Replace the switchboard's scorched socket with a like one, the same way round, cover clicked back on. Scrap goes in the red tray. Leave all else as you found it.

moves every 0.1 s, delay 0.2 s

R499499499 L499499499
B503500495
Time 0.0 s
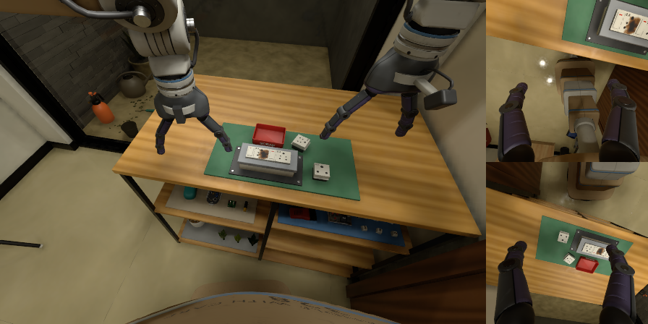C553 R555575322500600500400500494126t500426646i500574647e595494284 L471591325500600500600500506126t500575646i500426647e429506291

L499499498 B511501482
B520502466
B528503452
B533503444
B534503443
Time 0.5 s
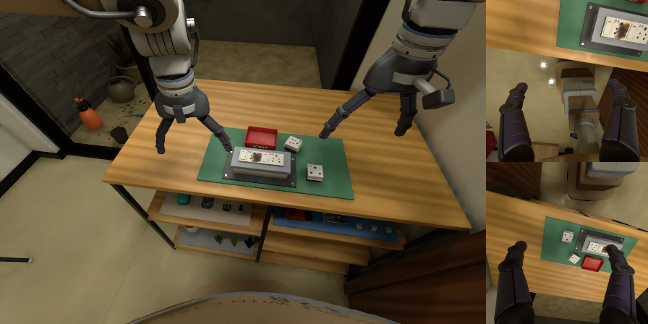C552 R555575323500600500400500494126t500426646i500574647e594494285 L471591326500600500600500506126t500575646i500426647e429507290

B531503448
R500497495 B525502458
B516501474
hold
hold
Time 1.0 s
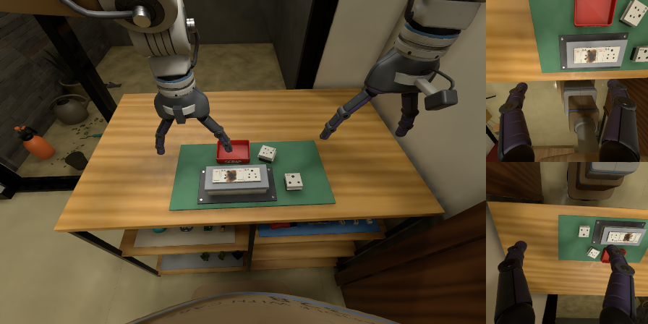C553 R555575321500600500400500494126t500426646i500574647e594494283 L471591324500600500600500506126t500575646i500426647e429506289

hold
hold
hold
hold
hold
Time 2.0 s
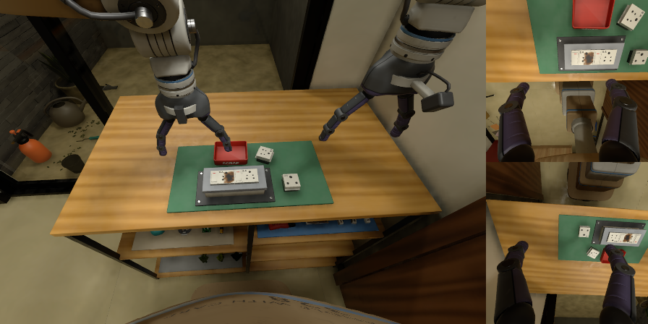C553 R553576322499600500401499488121t500431647i500568647e594494284 L472592325501600499599499512121t500569647i500432647e429507292

R480516502504482504500t500506500i500496500 L507510501498482497500t500494500i500504500
R480516502504482504500t500505500i500496500 L508510501498481497500t500496500i500504500
R480516502504482504500t500500501i500494501 L507510500498481497500t500501501i500507501
R480516502504482504500t500511502i500474500 L507510500498482497500t500488502i500528500
R480516503504482504500t500502500i500498500 L507510501498482497500t500498500i500505500
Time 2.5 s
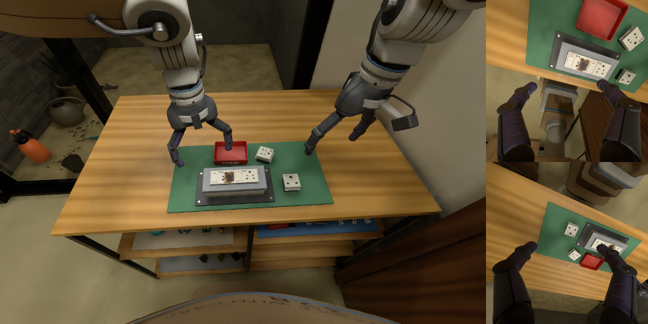C553 R543585324492600505410495457097t500443646i500557647e593499289 L476598326506600496590496543098t500557647i500443647e430514295

R480515503503482504500t500504499i500496499e493509510 L507510501498482498500t500482499i500522498
R481515503503482504500t500497498i500511499e493509509 L507510501498482498500t500505498i500486499
R481516503504482504500t500498499i500507499e493511510 L507510500498482497500i500486499
R481516503504482504500 L506510500499482497500
R480516503504482504500 L506510500498482497500
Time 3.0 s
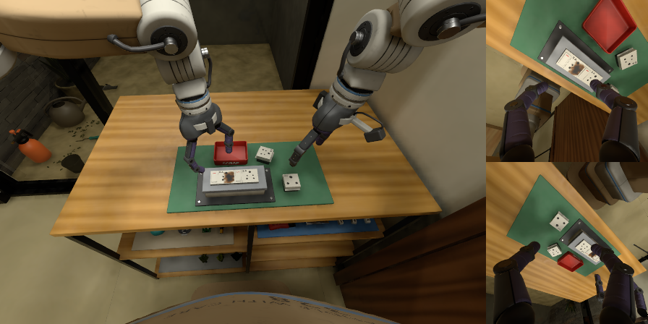C553 R533595326483598506430492429086t500447646i500549647e590504294 L481604327512599495570495571077t500550647i500456648e431520297

R481515502504482504500 L507510500498482497500
R481515503504483504500 L507510501498482497500
R481516503503482504500 L507510500498482498500
R481516503503482504500 L507510500498482498500
R481516503504482504500 L508510501498482497500
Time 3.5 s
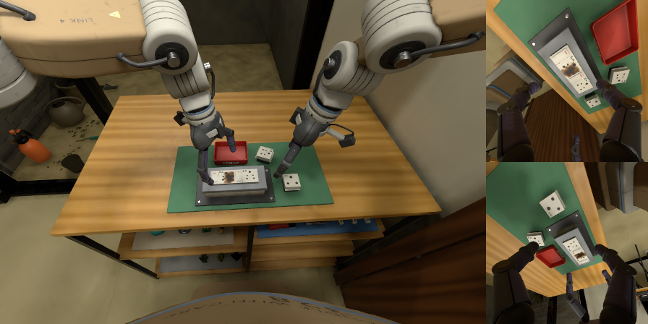C553 R522604328474596505458493409091t500446646i500553647e585510300 L485610329519598496542496591095t500556646i500445647e429528299

R480516503504482504500 L507510501498482497500
R480516503504482504500 L507510500498482497500
R481515503504483504500e485513507 L507509500498482497500
R484513502503485504500 L506508500499484498500
R487511502503488503500 L505507499499487498500
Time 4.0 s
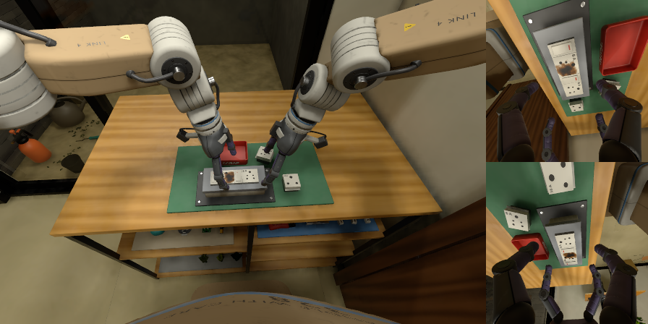C553 R512613330466594500491497400091t500446646i500554647e579518304 L489616330524597499509499600095t500556646i500444647e429535300

R492506501502493502500 L503503499499493499500
R497501499 L501500499
hold
hold
R500498499500500500500
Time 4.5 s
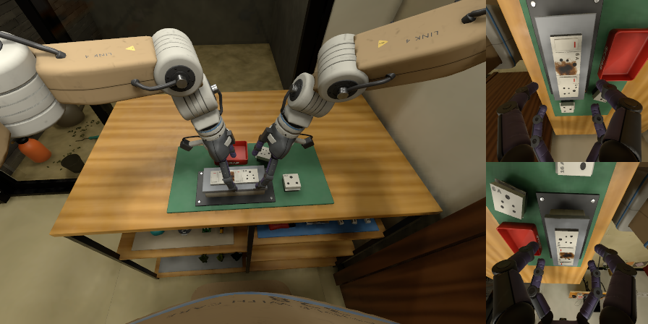C553 R507618331463593498506500400091t500446646i500554647e574522306 L491618330526597501494500600095t500556646i500444647e429539301

hold
L499498498
L499497497
hold
hold
hold
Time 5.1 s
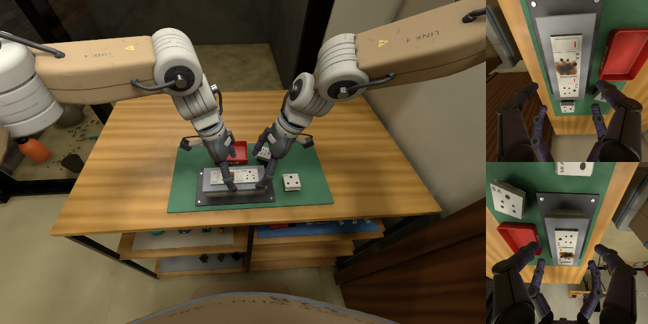C553 R507617331463593498506500400091t500446646i500554647e574522306 L491618330526597501494500600095t500556646i500444647e429539301

R493508499 L499504499
R487518499 L500509499
R484528499500499500500 L500514500
R485533499e484533507 L500516500501499500500
R491530499e490532505 L500514500
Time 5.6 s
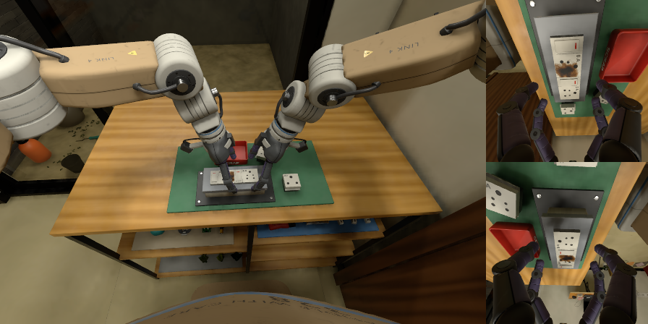C553 R504623331463593497507500400091t500446646i500554647e572525307 L491621330526597501494500600095t500556646i500444647e429540301

R497524498e497526504 L500510499
R500517498e497517502 L500508499500500500500
R500512499 L499507499
R500505499
L499501498
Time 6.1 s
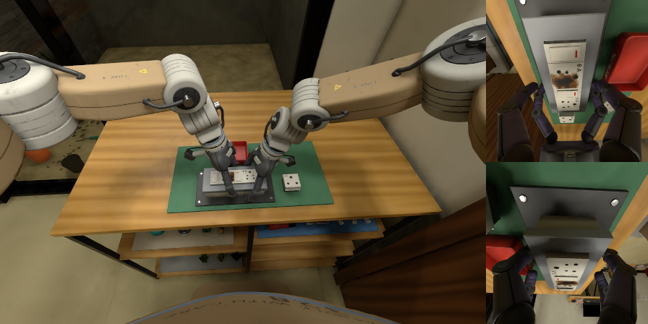C553 R500637331463593497507499400092t500446646i500555646e567539309 L491628331526597502493500600095t500556646i500444647e430545301

hold
hold
Ri500498502 L500498499t500493500i500506500
Lt500487500i500512500
Lt500488500i500512500
Li500512500
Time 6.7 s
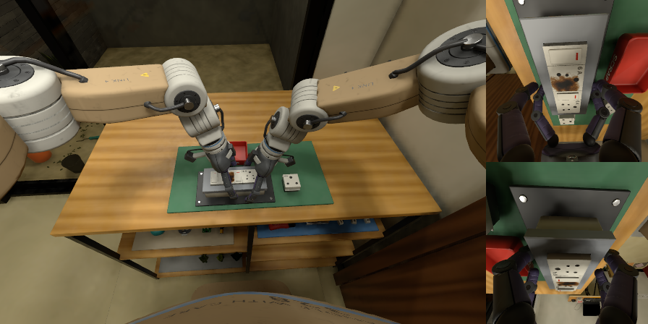C553 R500637331462593496507498400093t500446646i500555646e567540310 L491629331526597502493500600093t500555646i500445647e430546301

Lt500500501i500509500
Lt500484499i500531495
Ri500497502 Lt500468494i500549485
Lt500463491i500554480
Lt500459489i500557476
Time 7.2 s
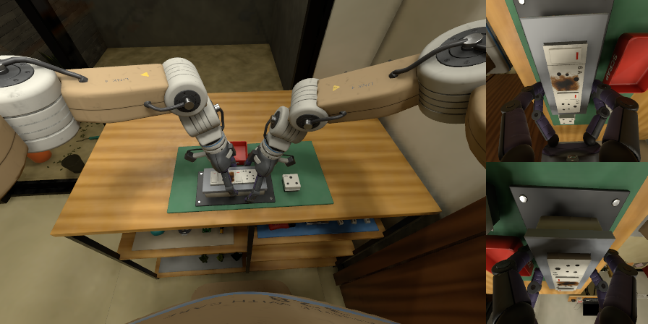C553 R500637331462593495507498400093t500445646i500555646e567540310 L491629331526597502493500600074t500547647i500456647e430545301

L500496499t500459488
L500493499
L500491499
L500488499
L499486498
L499490498
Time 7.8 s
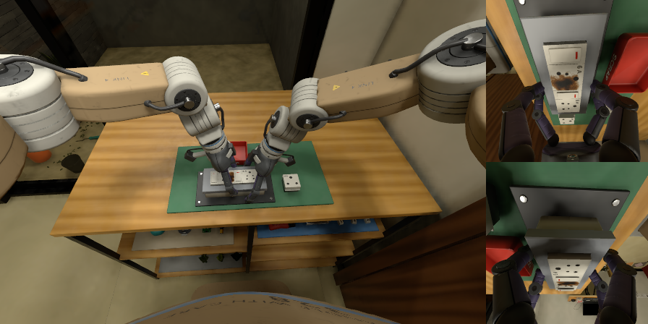C553 R500637331462593495507497400093t500445646i500555647e567540309 L492629331526597502493500600072t500545646i500457647e430545301

R500505498i500497501 L499493499
hold
hold
hold
R500496498 L498489499
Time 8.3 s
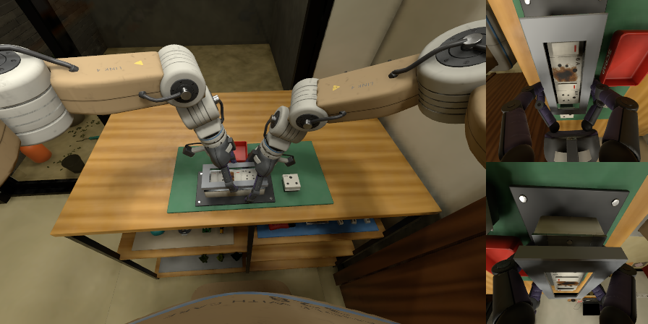C553 R500637331462593495507498400092t500445646i500554647e566540310 L491624331526597502493500600071t500545646i500457647e430542301

R500487498t500501501 L493480498
R500480499 L475483497
R500479498i500501499 L456492495
R499486498t500500499i500502499 L446497495
L444499496
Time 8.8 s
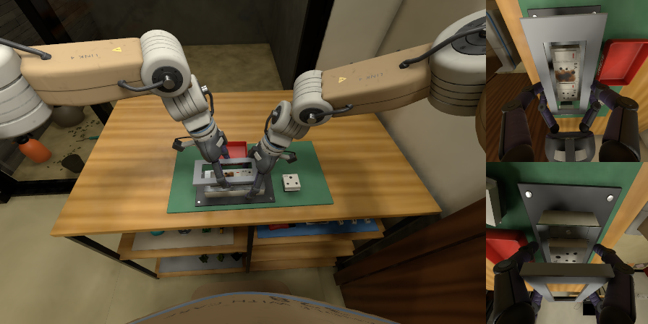C553 R500632331463593497507500400089t500446647i500552648e567536309 L484619330526597502493500600071t500545646i500457647e424539301

L444499496
L446499495e458497485
R501499499 L446499495e462495482
L445499495
L446499495
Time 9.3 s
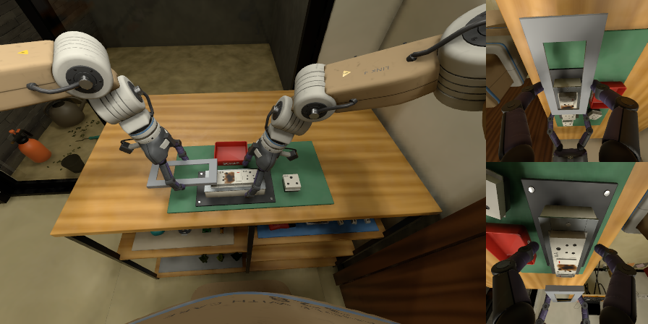C553 R501629331463593497507500400091t500446646i500554647e569534309 L455618328526596502493499600071t500545646i500457647e398539294

L446498495
L446501495
L449507496
L464523497500500501500
L479537498
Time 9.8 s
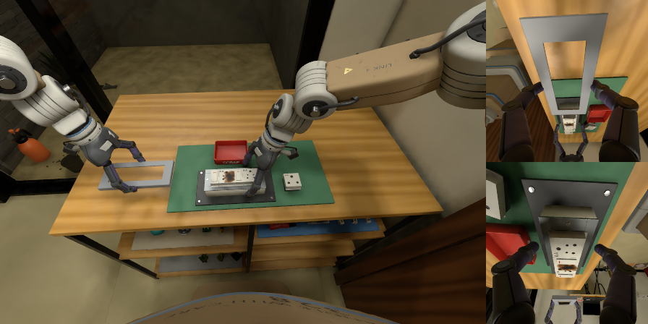C553 R501628331463593497507500400091t500446646i500554647e569533309 L425618326526596502493500600071t500545646i500457647e380537281

L490540498
L498532499
L501522498
L501514498
L501506499
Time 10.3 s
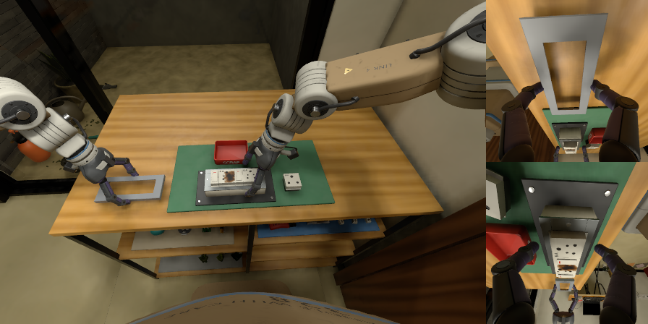C553 R501628331463593497507500400091t500446646i500554647e569533309 L417636325526597501494500600071t500545646i500457647e377545279

L502501499500500501500
hold
hold
hold
hold
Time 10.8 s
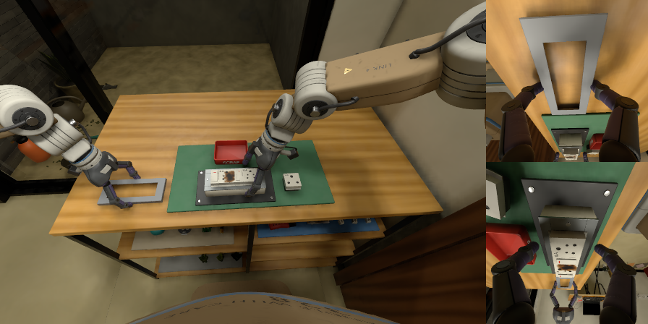C553 R501628331463593497507500400091t500446646i500554647e569533309 L417638325525597501494501600071t500545646i500456646e378547280

R501498498
R502497498
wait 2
R501499499
hold
L501499499t500479497i500533493
L501498499t500501500i500500501
Lt500502500i500498500
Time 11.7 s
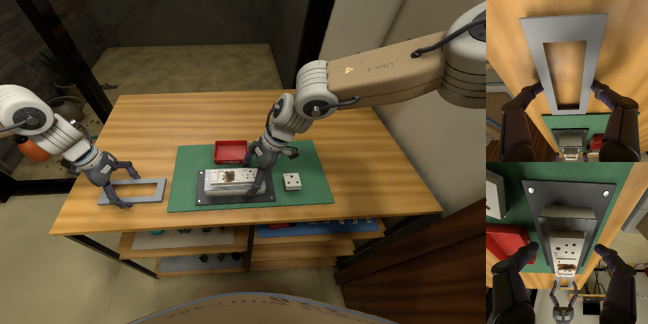C553 R501628331463593497507500400091t500446646i500554647e570533309 L417638325525597501494501600072t500545646i500456646e378547280

L502497498t500503500i500496500
L502492498t500508500i500490500
L501482499501500499500t500509500i500490500
L501470499t500505500i500494500
L503458499500500498500
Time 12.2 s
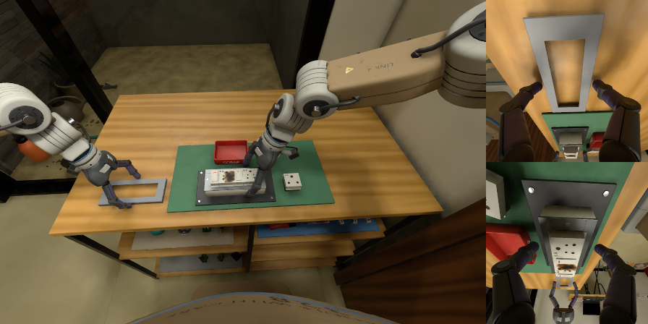C553 R501628331463593497507500400091t500446646i500554647e570533309 L417636325525597501494500600086t500552646i500449647e377547279

L512455500500500498500t500499500
L527464501500500498500i500501500
L541477501500500497500
L549490502
L552498502499500498500
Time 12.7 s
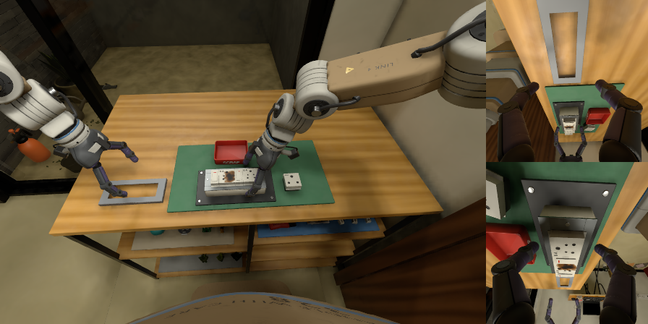C553 R501628331463593497507500400091t500446646i500554647e570533309 L424618326529596503493499600092t500555646i500446647e376539279

L554500502500500497500
L554500502500500497500e529502522
L552500502500500498500
L552500502501500498500
L552500502501500497500
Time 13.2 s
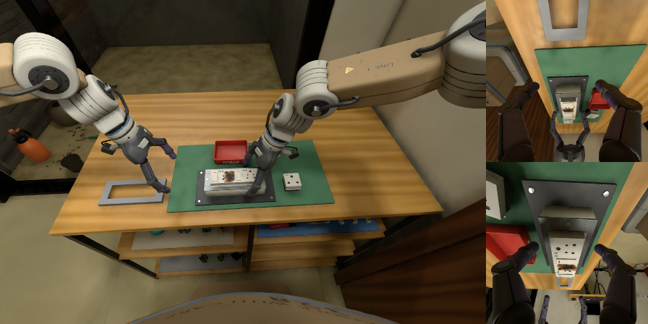C553 R501628331463593497507500400091t500446646i500554647e570533309 L452617328533595502493500600092t500555646i500446647e389539289

L552500502
L550500502500500498500
L544499501500500498500
L532499500501500498500
L519499499
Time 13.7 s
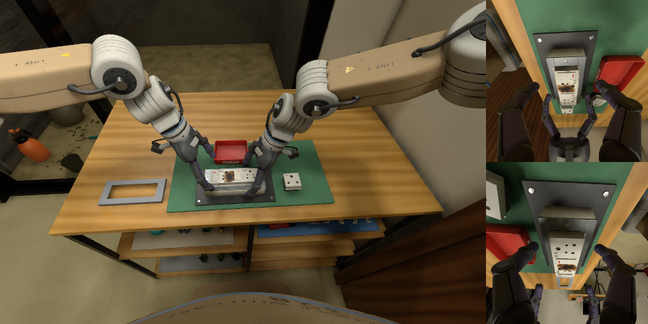C553 R501628331463593497507500400091t500446646i500554647e569533309 L479618330536593502493501600092t500555646i500446647e408541298

L508499499
hold
hold
R498506499 L499507499t500495500i500504500
R497514499 L499516499
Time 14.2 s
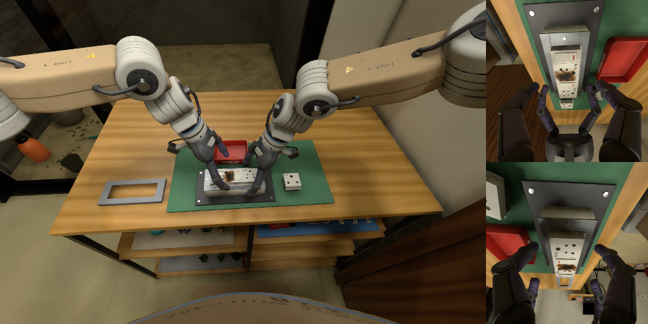C553 R501628331463593497507500400091t500446646i500554647e569533309 L486618330537593503493500600092t500555646i500446647e415542300

R497516498 L499517499i500504500
R498513499 L500513498t500498500i500504500
R499510499 L500506498i500504500
R500508499 Lt500498500
R501505498 L500499499t500500501i500500499
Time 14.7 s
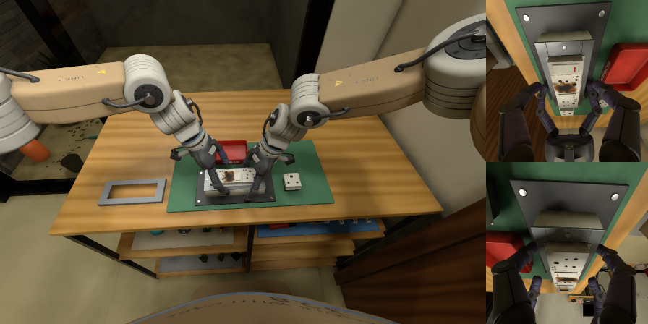C553 R499635331463593497507500400091t500446646i500554647e567538309 L486625330537593502494500600082t500550646i500451647e416546300

Lt500492500i500513499
Rt500500501 Lt500498500i500501500
Lt500490499i500515499
Lt500502500i500495500
hold
